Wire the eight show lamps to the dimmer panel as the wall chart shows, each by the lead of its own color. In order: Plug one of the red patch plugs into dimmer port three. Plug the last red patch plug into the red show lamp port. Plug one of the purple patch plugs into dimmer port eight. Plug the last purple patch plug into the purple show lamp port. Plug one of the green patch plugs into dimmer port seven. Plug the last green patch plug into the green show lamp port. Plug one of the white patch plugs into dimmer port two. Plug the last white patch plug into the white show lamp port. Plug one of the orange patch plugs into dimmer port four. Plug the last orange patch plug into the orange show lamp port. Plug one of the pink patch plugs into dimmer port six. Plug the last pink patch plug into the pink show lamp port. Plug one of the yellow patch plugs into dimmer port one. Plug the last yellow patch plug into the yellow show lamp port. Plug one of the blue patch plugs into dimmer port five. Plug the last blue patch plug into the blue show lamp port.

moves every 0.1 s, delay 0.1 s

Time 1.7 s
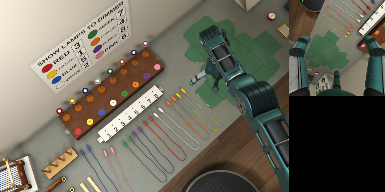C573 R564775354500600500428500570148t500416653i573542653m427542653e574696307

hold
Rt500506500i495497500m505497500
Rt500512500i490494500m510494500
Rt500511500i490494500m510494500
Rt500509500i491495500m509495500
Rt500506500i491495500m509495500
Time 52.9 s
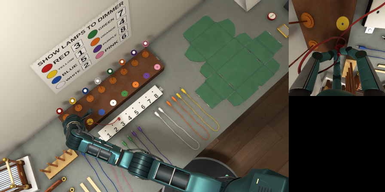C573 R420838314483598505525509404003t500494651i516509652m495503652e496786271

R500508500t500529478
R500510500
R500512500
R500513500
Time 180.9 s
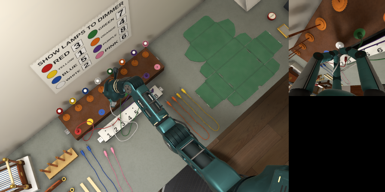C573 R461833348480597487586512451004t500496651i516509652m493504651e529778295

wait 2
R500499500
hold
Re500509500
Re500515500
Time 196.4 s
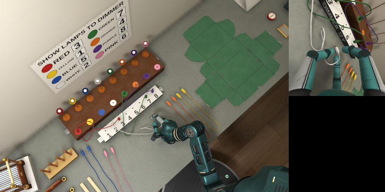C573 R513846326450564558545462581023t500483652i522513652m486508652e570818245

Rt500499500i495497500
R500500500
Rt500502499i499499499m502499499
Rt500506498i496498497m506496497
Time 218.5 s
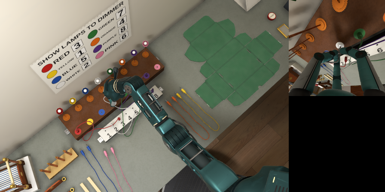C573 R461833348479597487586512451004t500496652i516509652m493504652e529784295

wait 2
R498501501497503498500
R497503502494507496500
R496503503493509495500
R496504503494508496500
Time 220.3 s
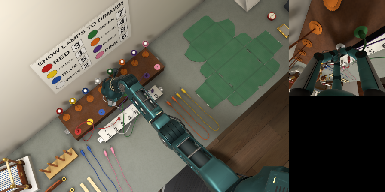C573 R459837348484597480580501440004t500496652i516509651m493504652e524776299

hold
hold
R500505500
R500508500
R500510500
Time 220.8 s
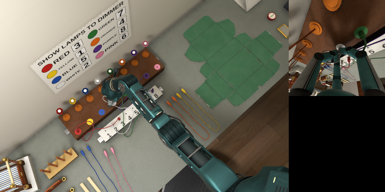C573 R459837349484597480580501440003t500496652i516509651m494504652e524776299

R500511500
R501513499
R501516498i465480470
R500516498
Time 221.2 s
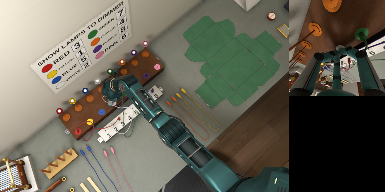C573 R459838349484597480580501440003t500496652i515509651m493504652e524775299

R500513498i465480471
R500509498
R500505498
R500502498
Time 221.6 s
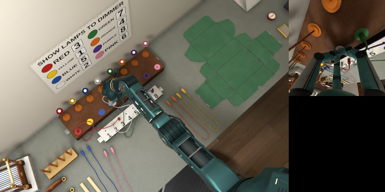C573 R459839349484597481580501440003t500496652i515509650m493504652e524775299

R500500498
hold
hold
Rt500528479i468481475m534480468
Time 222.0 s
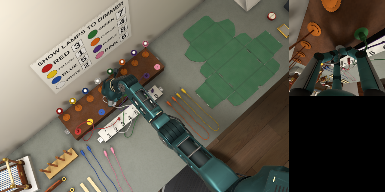C573 R459839349484597480580501440003t500496652i515509651m493504652e524776299

Rt500531476i465480471m537479463
Rt500530477m536479464
Rt500521484i472484480m528484475
R500500500t500502495i487492494m508495492
Rt500487500i499499501m493504500
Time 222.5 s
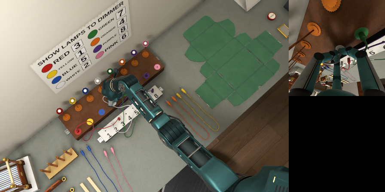C573 R459839348484597480580501440003t500496651i516509651m493504652e524776299

R499500500t500487502i500500502m491505501
Rt500487503m490506502
Rt500495501
Rm498501500
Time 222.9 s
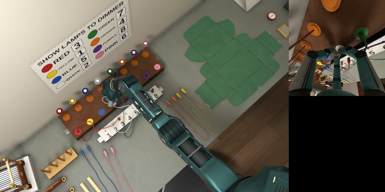C573 R459838349484597480580500440021t500482653i517510653m484509653e524776299

hold
hold
R500500499501500500500
R501497499505500498500i498499499
R503494499509500496500
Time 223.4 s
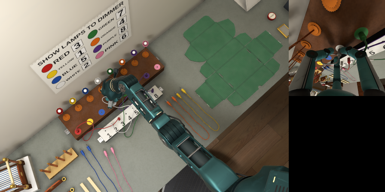C573 R459838349484597481580501440022t500482652i517510653m483510652e524776299

R504492498511499495500i498499499
R504492498511499495500
R503495499507500496500i501500500
hold
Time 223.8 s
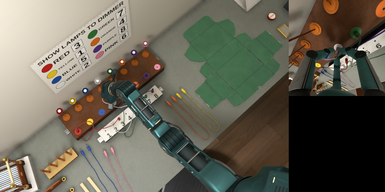C573 R461835348491599496581505441020t500482652i515509652m483510652e525784293

hold
Rt500502500i498499500m502499500
Rt500504500i496498500m504498500
Rt500504500m504498500
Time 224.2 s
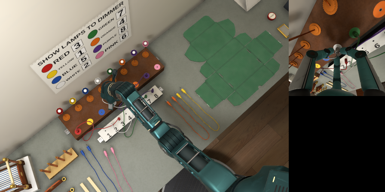C573 R461835348492600496581504441019t500483652i515509652m484509652e525784292

Rt500504500i496497500m504498500
Rt500504500i495497500m504497500
Rt500504500m504498500
Rt500504500i495497500m504497500
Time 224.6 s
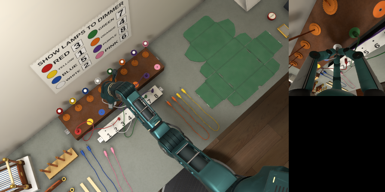C573 R461835348492600496581504441008t500488652i510506653m489506653e525784292

Rt500504500i495497500m505497500
Rt500504500i497498500m505497500
Rt500506497i491495495m508495495
Rt500508496i489493493m511494493
R500504500t500509496i487493493m512493493
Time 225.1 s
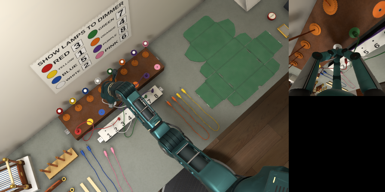C573 R461835348492600496581504441002t500491653i508504654m492505654e525784292

R500506500t500510495i487492492m513493492
R500508499i486492492m514492492
R500512499t500511494i485491491m515491491
R500514499t500512494i484491490m516491490
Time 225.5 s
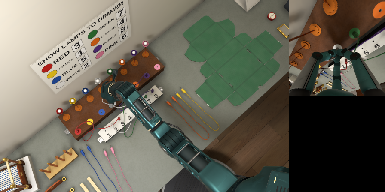C573 R461835349491600497580505441000t500492652i507504653m492505653e525784292

R500516498t500513493i483490489m517490489
Ri482490488m518490488
Rt500514492i481489487m519489487
R499508499
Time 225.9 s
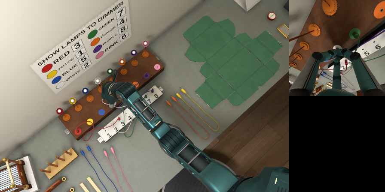C573 R461836349491600497580505441000t500492652i507504653m492505653e525784292

R499505499t500516492i479488486m521488486
R499502499t500516491i478487485m522487485
R499500499t500517490i477487484m523487484
R500499499t500518489i476486482m524486482
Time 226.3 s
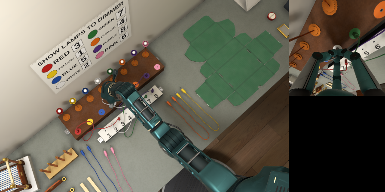C573 R461836349492600497581505441000t500492652i506504653m492504653e525784292

hold
Rt500520488i475485480m525485481
Rt500520487i474485479m526485479
hold
Rt500513491i481489486m519489486
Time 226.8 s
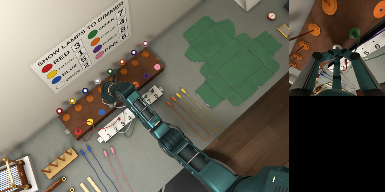C573 R461836349492600496581504441000t500492652i506504653m493504653e525784292

Rt500500497i497498495m504498495
Rt500491500i508505499m493504499
R499499500t500490501i510506500m491505500
Rt500490501i511506501m491505501
Rt500496500i506503501m495503501
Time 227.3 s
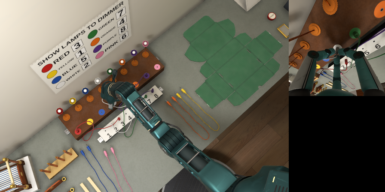C573 R461836349492600496581504441015t500483652i513508652m487508652e525784292

Ri502501500m499501500
Rt500501500i499500500
R500497500
R501492500
R501485500
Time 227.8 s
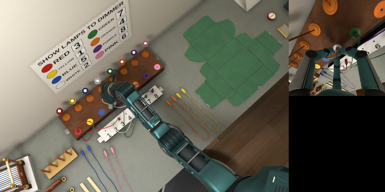C573 R461836348492600496581504441021t500481652i516509652m484509652e525784292

R503479500
R510467500502499501500
R520458500505497501500
R533463498508490496500
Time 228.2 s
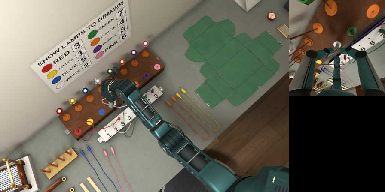C573 R462827349491600497581506441021t500481652i516509652m484509652e525785292

R543475497511482491500
R545488496513476487500
R542497497513473486500
R539503497513471486500
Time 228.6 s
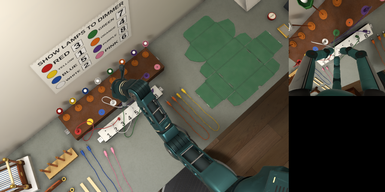C573 R478815348499599512592505461021t500481652i516509652m484509652e531791290

R538507496513471488500
R537509495513471490500
R537510495513470492500
R537511495513470493500
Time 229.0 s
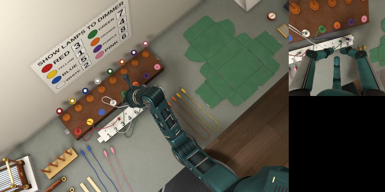C573 R494817347507594532600493501021t500481652i516509652m484509652e540800285

R536512495514470495500
R534513495514472496500
R533514494514473498500
R532515494513474499500
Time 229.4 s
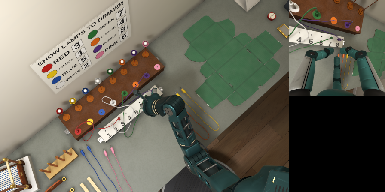C573 R509822346495586552590482539021t500481652i516509652m484509652e553809276

R530515495513476500500
R528515496512478500500
R526515496512479501500
R525516496512480502500
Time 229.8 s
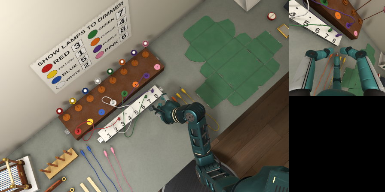C573 R521828344475575561572472563021t500481652i516509652m484509652e564814265

R524517496512481503500
R523519496511483503500
R521521497510485503500
R517524498507488503500
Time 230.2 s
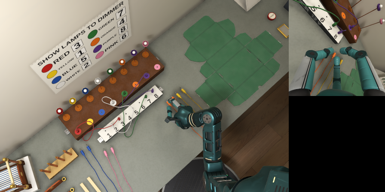C573 R531834342455563564555463575021t500481652i516509652m484509652e570816257

R514524498505492502500
R508519499502496501500
R503512500
R501505501499500499500
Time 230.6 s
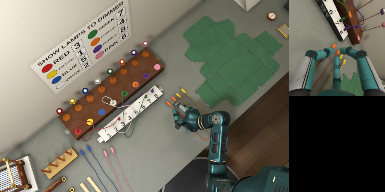C573 R536843341445556562546459579021t500481652i516509652m484509652e572817255

R500502500
hold
hold
hold
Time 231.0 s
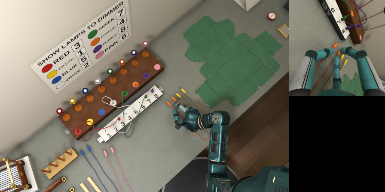C573 R536845341445557561546459579021t500481652i516509652m484509652e572817255

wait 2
R493503507498502499500
R486506514496504497500
R483508518495505496500
R484508517496505496500
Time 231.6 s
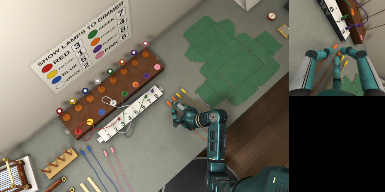C573 R534846344448560561547460579021t500481652i516509652m484509652e571816258

R488510512
R493510507499501499500
R498510503
R499507501
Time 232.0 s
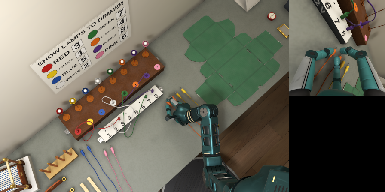C573 R529850349453564561549462578021t500481652i516509652m484509652e569815262

R500506500
R500504500
hold
hold
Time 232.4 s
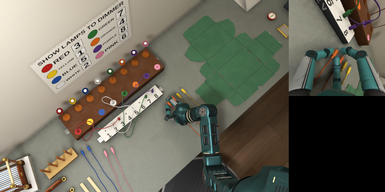C573 R528853350453564561549462578020t500482652i516509652m484509652e569815263

hold
R500501500t500500501
hold
Rt500499501
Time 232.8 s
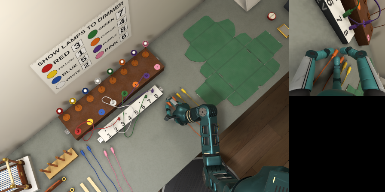C573 R528853349453564561549462578020t500482652i516509652m484509652e569815263

Rt500504500i497498500m504498500
Rt500505500
Ri497498500
Ri496498500
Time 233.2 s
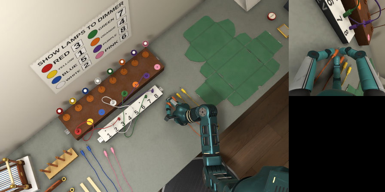C573 R529853349453564561549462578015t500486652i514508652m486508652e569815263

Rt500499500m499500500
Ri496498500
Rt500503499i498499499m503498499
Rt500507497i495497496m508496496
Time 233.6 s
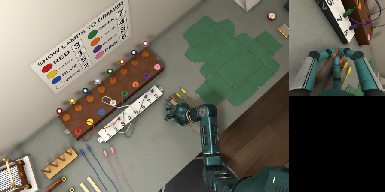C573 R529853349453564561549462578012t500486653i510506652m486508652e569815263

hold
hold
R500501500m507496497
Rt500506498
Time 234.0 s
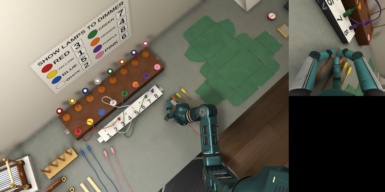C573 R529853349453564561549462578006t500488652i506503649m487507652e569815263

R500499500i499499500
R500496500m508496496
R500491500
R500487500t500506497
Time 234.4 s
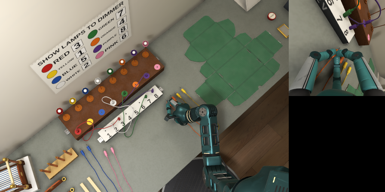C573 R529853349453564561549462578005t500489652i505503649m487507652e569815263

R499475500503500501500
R498459499507500501500
R496446498511500501500
R493443497512500501500
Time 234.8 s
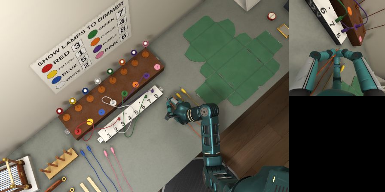C573 R528842349453561563549459577005t500489652i505503649m487507652e569815262

R488443497512500501500
R484445499511500501500
R478447500511500502500
R472449501510499502500
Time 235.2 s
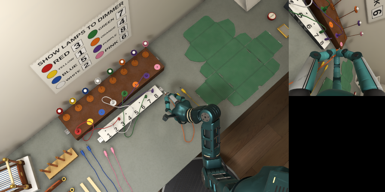C573 R524818349452549573550447569005t500489652i505503649m487507652e568815263

R466453500509499503500
R461457500508499504500
R456463499507499505500
R452468497505498506500
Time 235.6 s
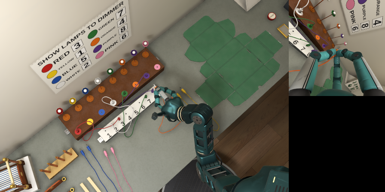C573 R510798349450538578552441562005t500489652i505503649m487507652e562813270

R450477490503498507500
R450486481500497507500
R454499471497497506500
R462512463494496505500
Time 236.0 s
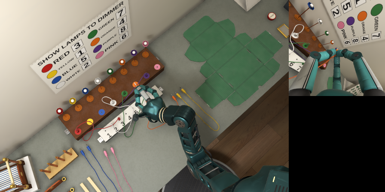C573 R490788345445530578556443561005t500489652i505503649m487507652e553810272

R472525459492496503500
R480534459491497501500
R485542464491498499500
R488547470490498497500
